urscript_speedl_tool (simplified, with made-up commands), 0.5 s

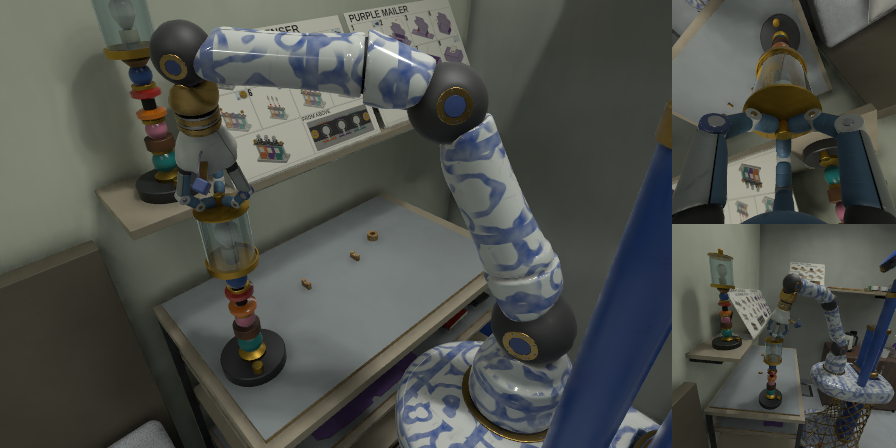R -208 336 607, -7 96 26, -92 -16 35, 13, tips 0 -15 132, 12 6 133, -13 7 132. Base. Camera 734, -3 54 84, 100 5 0

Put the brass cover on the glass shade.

speedl(in_tool([-0.001, 0.001, -0.005, 0.00, 0.00, 0.00]), a=5)
rq_move(223)
set_thumb([0.000, -0.013, 0.006])
set_index([0.020, 0.011, 0.011])
set_middle([-0.017, 0.009, 0.009])
set_base([0.000, 0.000, 0.000])
